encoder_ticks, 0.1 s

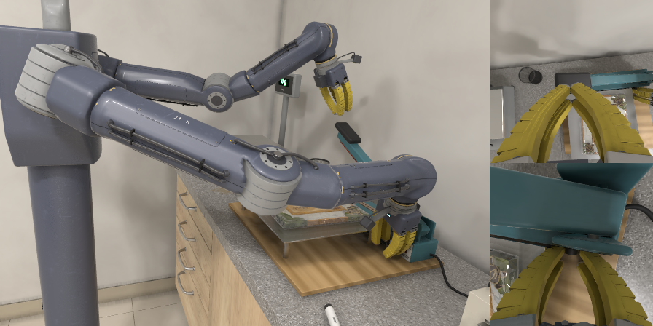R joints 67 35 -59 48 -125 90 159, 789 -382 35, 21 30 -93, 4 -95 -30, 25. L joints 80 -17 -26 50 55 -128 -101, 814 -74 333, 50 2 -87, 3 -100 0, 0. Camera 146 -1006 479, 34 89 -29, 94 -33 7
2811,2448,1374,2595,620,3067,3859,25,2958,1857,1748,2621,2674,593,894,0

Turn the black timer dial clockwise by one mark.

2809,2448,1374,2598,617,3064,3865,0,2958,1857,1747,2620,2674,595,894,0
